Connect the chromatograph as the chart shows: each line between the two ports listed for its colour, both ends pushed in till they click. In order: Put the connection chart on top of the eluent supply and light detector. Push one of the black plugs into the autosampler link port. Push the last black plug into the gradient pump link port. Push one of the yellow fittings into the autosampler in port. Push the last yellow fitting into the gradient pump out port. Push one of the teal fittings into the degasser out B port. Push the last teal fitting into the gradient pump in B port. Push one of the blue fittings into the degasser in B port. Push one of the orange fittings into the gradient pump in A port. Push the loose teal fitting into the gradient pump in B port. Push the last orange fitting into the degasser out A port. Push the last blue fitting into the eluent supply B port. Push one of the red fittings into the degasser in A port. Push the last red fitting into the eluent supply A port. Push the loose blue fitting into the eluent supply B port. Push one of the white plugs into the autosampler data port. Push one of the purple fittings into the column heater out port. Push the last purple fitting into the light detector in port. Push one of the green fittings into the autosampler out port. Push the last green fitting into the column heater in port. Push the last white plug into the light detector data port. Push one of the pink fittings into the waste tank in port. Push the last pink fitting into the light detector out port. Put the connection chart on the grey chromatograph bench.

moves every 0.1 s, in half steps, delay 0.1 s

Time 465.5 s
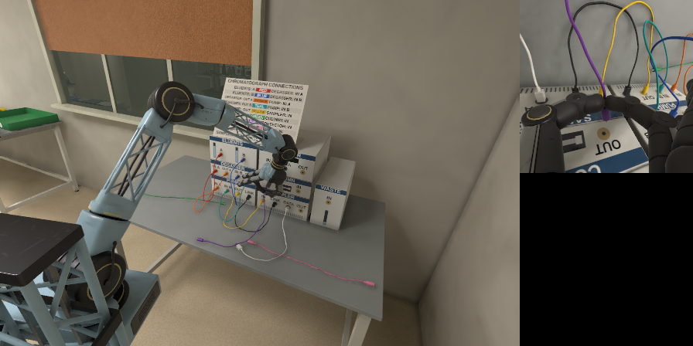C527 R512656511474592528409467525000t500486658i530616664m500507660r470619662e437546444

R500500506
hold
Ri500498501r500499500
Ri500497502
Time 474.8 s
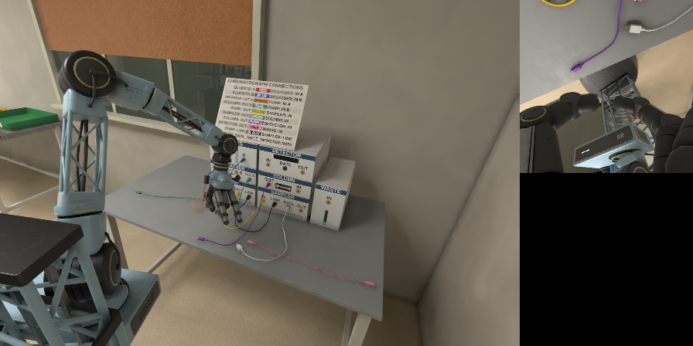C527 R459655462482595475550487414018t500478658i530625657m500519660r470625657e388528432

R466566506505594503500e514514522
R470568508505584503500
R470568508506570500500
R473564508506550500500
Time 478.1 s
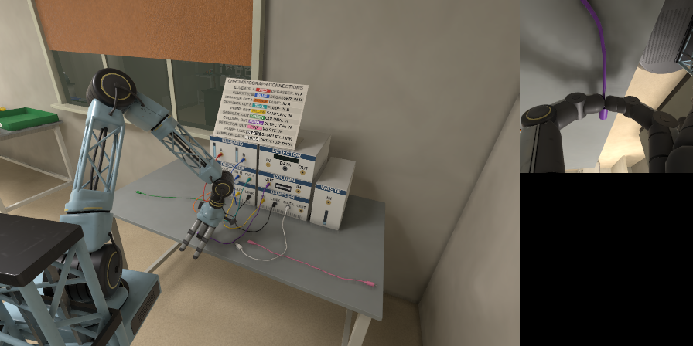C527 R448685465469595501470491405000t500485657i530619661m500507659r470620661e391537445

R500474500i500492506r500492506
Rt500511494i500492505m500483490r500492505
Rt500512493i500492505m500482488r500492505
Ri500492505m500481488r500492505
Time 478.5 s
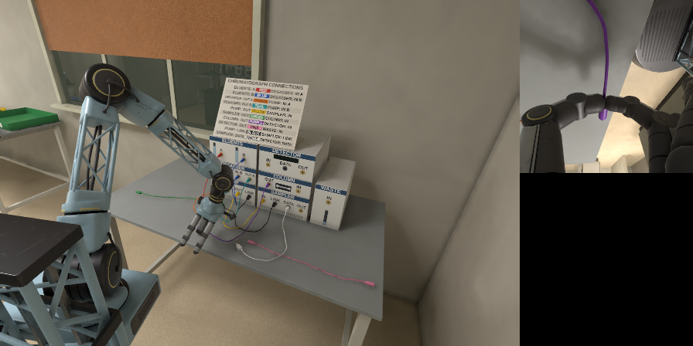C527 R448681465469595501470491405000t500486658i530609669m500507660r470609668e390535442

Rt500513492i500493504m500480487r500492505
Ri500493504m500479486r500493504
Rt500514492
Rt500514491m500478485r500497501
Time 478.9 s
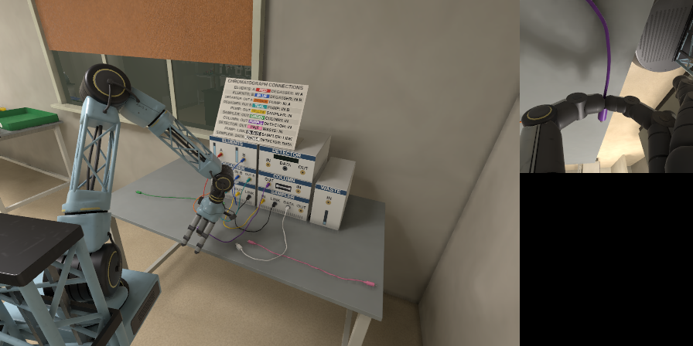C527 R448681465469595501470491405000t500486658i530600674m500507660r470600674e390535442

Rt500515491i500498501m500477484
R506492500500498500500r500498501
R519474497500494500500t500516490i500498501m500476483
R530456495500482500500i500498501m500475482r500498501
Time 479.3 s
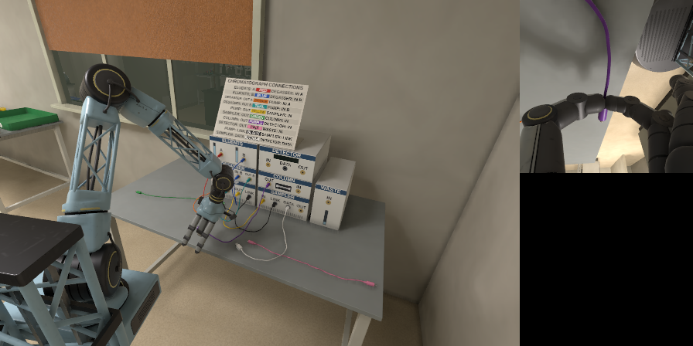C527 R449679465469595501471491405000t500486658i530598675m500507660r470598675e390534441

R534448494500460500500t500516489i500497501r500498501
R536448495499442498500r500498501
R534452497497432500500
R531456496497426500500e501494492
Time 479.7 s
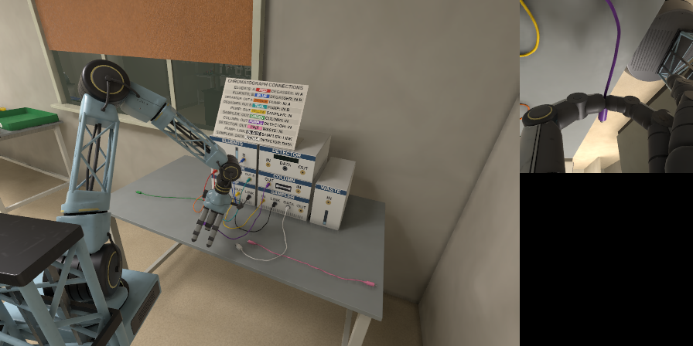C527 R457669464471595491503491400000t500486658i530595676m500507660r470596676e393531437

R530460498499424498500r500499500
R526462499499426498500
R526464499499426498500
R526466499499426496500
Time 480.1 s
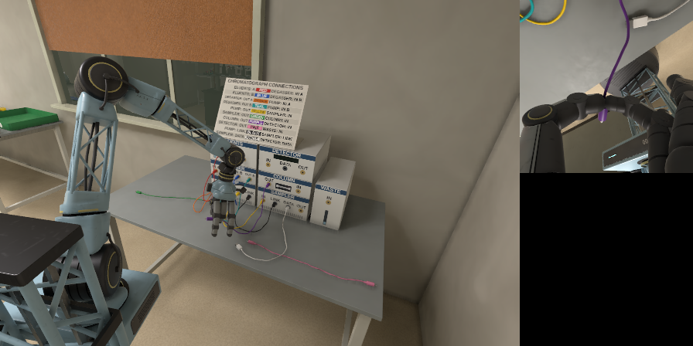C527 R463660463481595476554490417000t500486658i530595676m500507660r470594676e393528433

R524466500499426496500
R523468501500426497500
R524470503500426497500
R523470501500426497500
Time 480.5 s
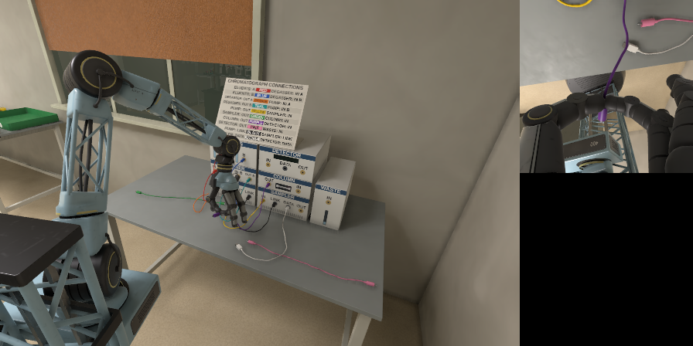C527 R469653463498596471590489458000t500486658i530595676m500507660r470594676e392523424

R522470504500426497500
R522472507502426499500
R524472506502428499500
R524474506502428499500
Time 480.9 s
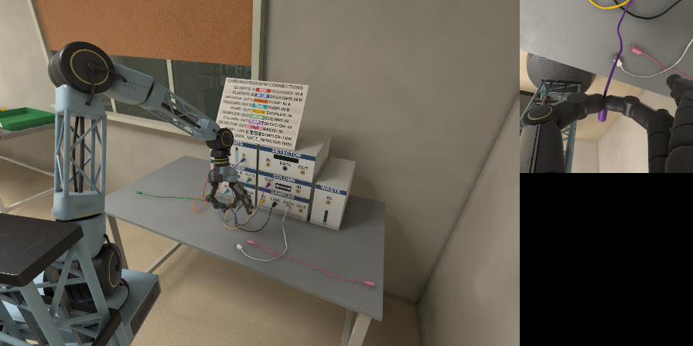C527 R474647464515596476599488511000t500486658i530595676m500507660r470594676e394518412

R522474507503426497500
R522474510503426497500
R524474509503426500500
R523476511503428500500
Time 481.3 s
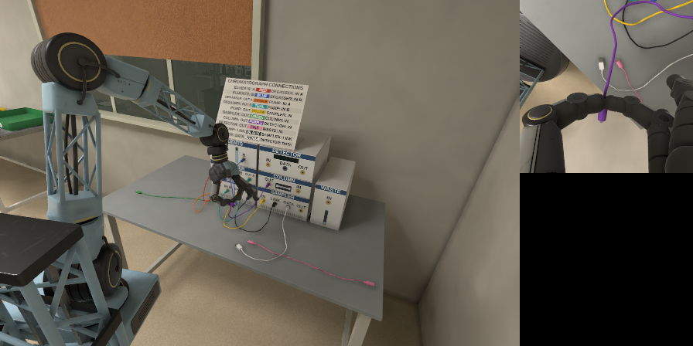C527 R479641466526596488578486560000t500486658i530595676m500507660r470594676e398514398

R523476511503430500500
R523478511503432500500t500517489
R522482513503436500500
R522484513503442500500
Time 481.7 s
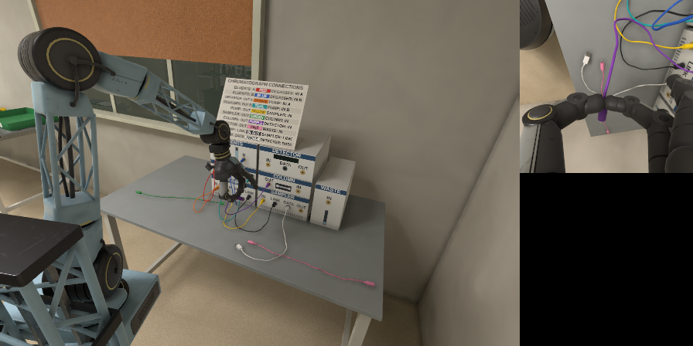C527 R484637469528596504538485591000t500487658i530595676m500507660r470594676e401512389

R519484513503444500500m500474481
R519484515501446502500
R518484514501448502500
R519486515503448503500
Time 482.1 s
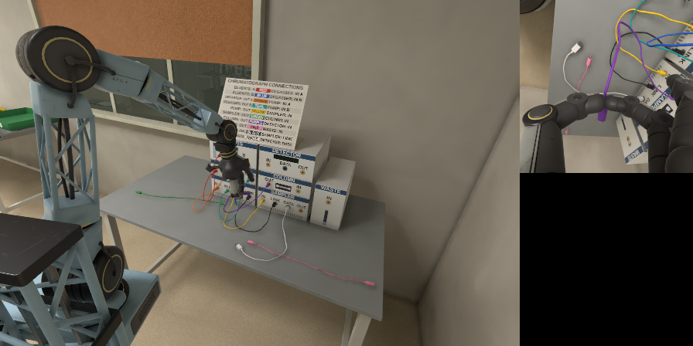C527 R488633472523596516499484599000t500487658i530595676m500507660r470594676e403512387

R519488515503448503500
R519490518501448502500
R518490521501448502500
R520490523501446502500
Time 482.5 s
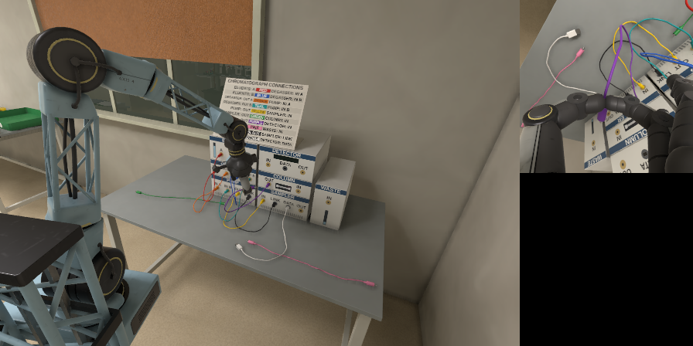C527 R492631476514596524462483591000t500487658i530595676m500507660r470594676e406513391

R522490526503444503500e520510541
R522492531503440503500
R522492537501436502500
R525494544501432502500
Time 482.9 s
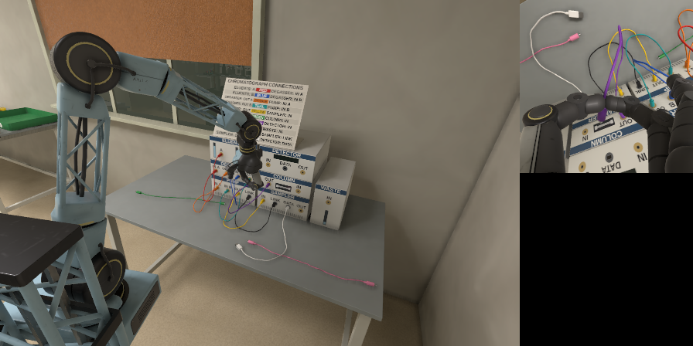C527 R496629482502596528428482567000t500487658i530595676m500507660r470594676e412516401

R527498556500430503500
R532506576500446503500
R535510592501466502500
R532512591500484500500
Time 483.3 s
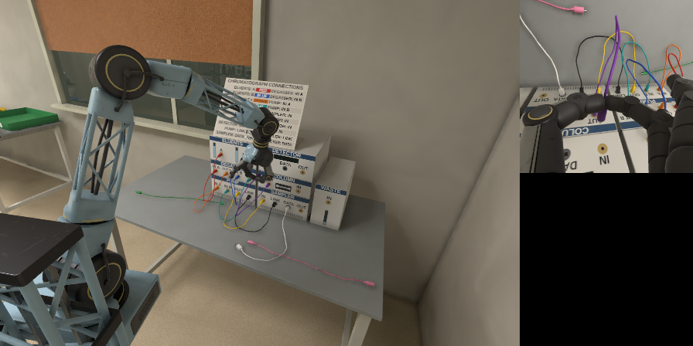C527 R502628496488596525407481530000t500487658i530595676m500507660r470594676e423524417

R529512581e530540564
R521508564e518532548
R514506546e512522532
R507502523e506510513
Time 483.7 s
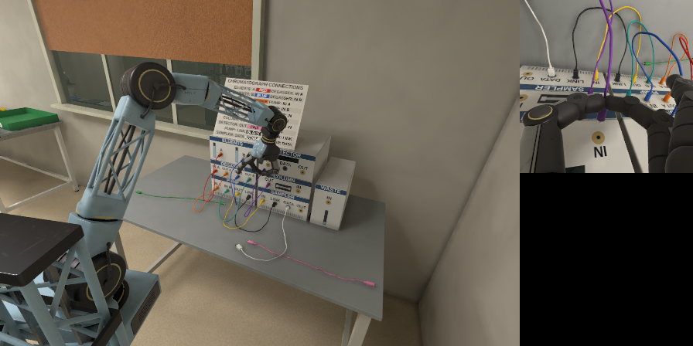C527 R507631511487596524405481526000t500487658i530595676m500507660r470594676e429531428

Re500500503
hold
R500500500503500500500
hold
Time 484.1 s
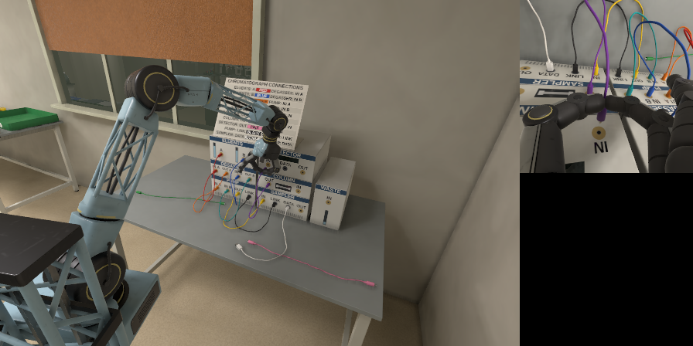C527 R508631513487596525405481526000t500486658i530595676m500507660r470594676e429531429

hold
hold
R502492511499500498500
R508488522
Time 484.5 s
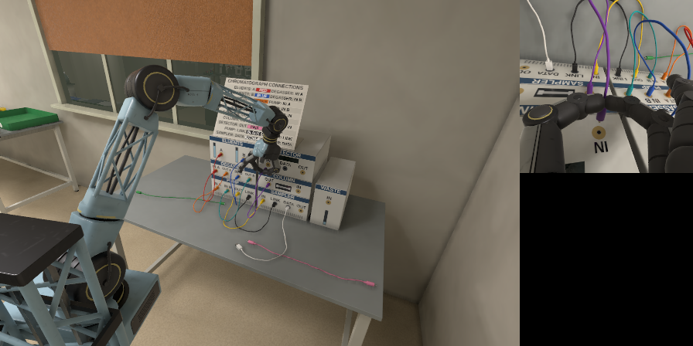C527 R508631514487596525405481526000t500486659i530595676m500506660r470594676e429531429

R508492525
R507502517
R505502514
R502502511
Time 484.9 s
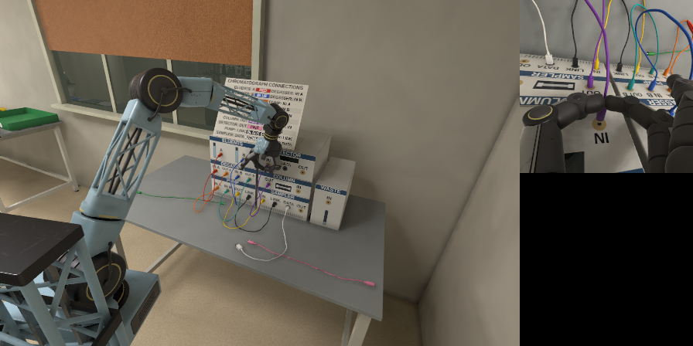C527 R509630518488596525405481526000t500486659i530595676m500506660r470594676e431534432

R502498509
R504494505
R504494505
R502494506
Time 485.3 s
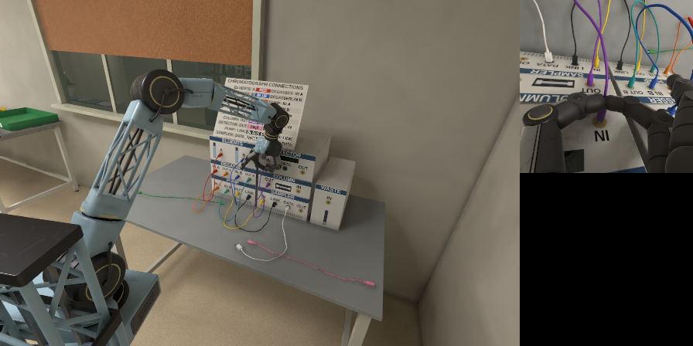C527 R510629519488596525405481526000t500486659i530595676m500507660r470594676e431534432

R502496506
hold
hold
hold
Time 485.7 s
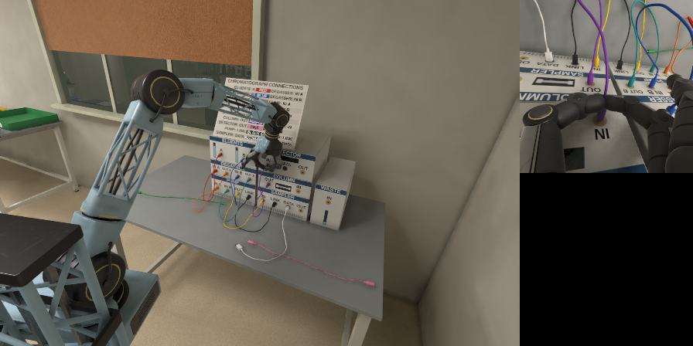C527 R510629519488596525405481526000t500486659i530595676m500507660r470594676e431534432

hold
hold
R501494502
hold
R502494506
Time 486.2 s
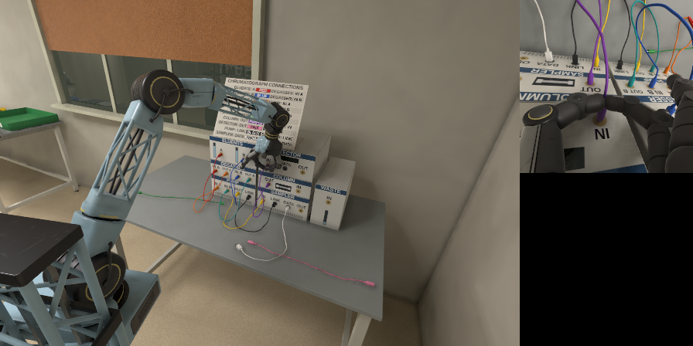C527 R510629519488596525405481526000t500486659i530595676m500507660r470594676e431534432

R505496509
R506496513
R506496513
R506496513
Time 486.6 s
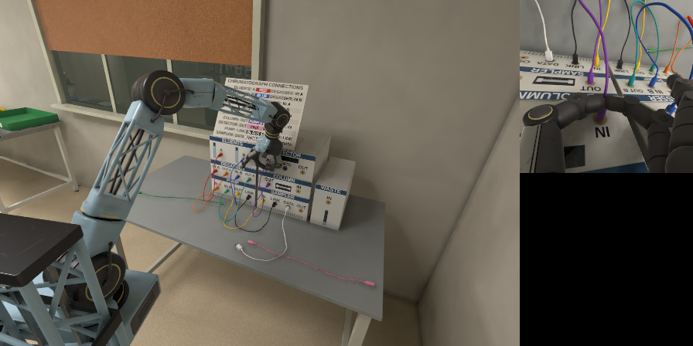C527 R510628520487596524405481526000t500486659i530595676m500507660r470594676e432535433

R506496513
hold
hold
R502498506
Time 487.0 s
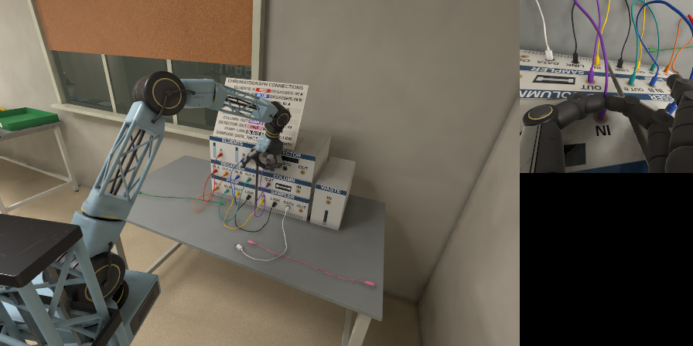C527 R511628520487596524405481526000t500486659i530595676m500507660r470594676e432535433

R501498502t500513491i500505498m500480486r500506498
Rt500503496i500516492m500496494r500519490
Rt500494500i500522487m500510499r500522487
Rt500492500m500513500r500518488
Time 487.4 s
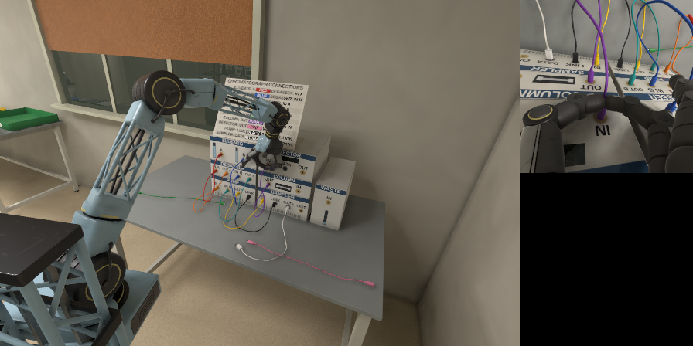C527 R511628520488596524405481526000t500486658i530606671m500508659r470607670e432535433

R500498500t500491501i500514489m500513502r500514489
R497492497t500492500i500510492m500506501
R495486491t500496499
R491474481t500500499
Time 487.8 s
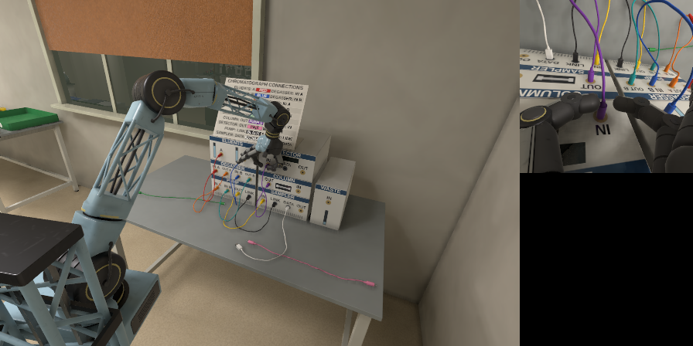C527 R510627520488596525405481526020t500477658i530624658m500520660r470624658e431534432

R488468471t500502500
R479470455
R467474438e463464452
R453474419
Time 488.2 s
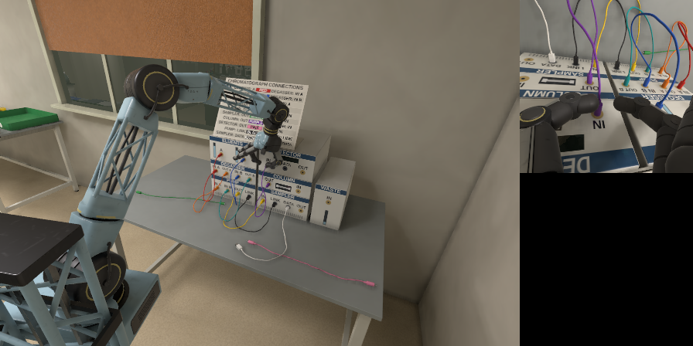C527 R507622512488596525405481526019t500478658i530625657m500520660r470624657e426528424

R435472411
R408478419
R384490440
R366502466
